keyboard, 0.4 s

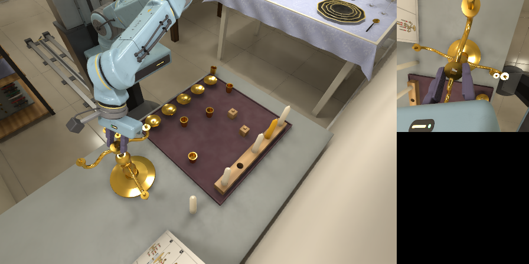R -219 485 303, -19 90 -40, -90 0 43, 32. Camera 684, 2 82 58, 100 -2 0

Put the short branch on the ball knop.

> f18 x32
